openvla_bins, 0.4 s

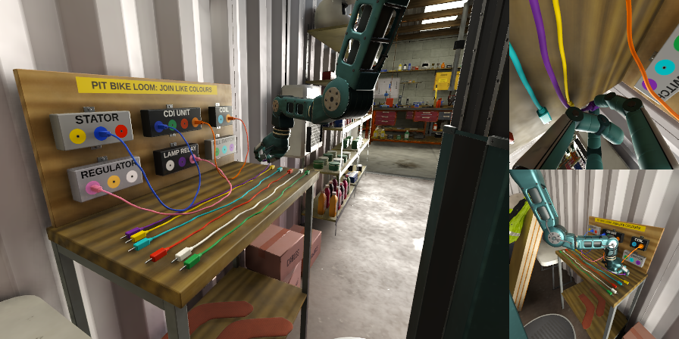R 33 -37 980, -39 46 80, -35 -87 34, 21, tips 0 30 107, 8 5 149, -15 8 152. Base. Camera 267, -2 -96 -27

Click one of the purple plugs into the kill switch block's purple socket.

103 99 140 131 59 113 11 128 128 128 128 128 128 128 128 128 128 128 128
